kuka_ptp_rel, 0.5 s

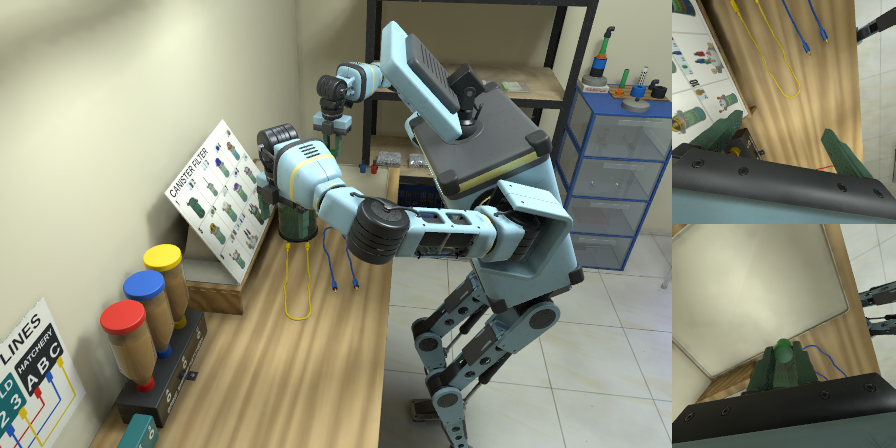R joints -18 103 56 122 -76 95 -18, 385 -382 215, 0 0 -100, -88 48 0, 25. L joints 132 22 -88 81 104 -101 -74, 541 105 282, 0 0 -100, -73 69 0, 110. Torso joints 418. Base. Camera 510 1105 977, -7 -82 -57, -100 9 0

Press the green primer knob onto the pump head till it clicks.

R: PTP_REL {A1 -3.17, A2 21.45, A3 2.75, A4 -11.13, A5 8.96, A6 -6.95, A7 5.93}
R: GRIP(12.9)
